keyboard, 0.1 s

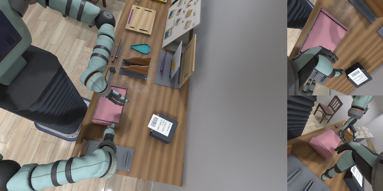R -53 694 85, 0 100 2, 14 -2 99, 81, tips 13 -7 104, 18 86 105, 3 86 105. L 4 680 248, 88 38 -28, 36 -93 -10, 31, tips 13 -17 104, 18 -61 105, 3 -61 105. Base. Camera 840, 13 91 38, 99 -14 0

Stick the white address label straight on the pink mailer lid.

R> x1 B 0 -1 -0.3
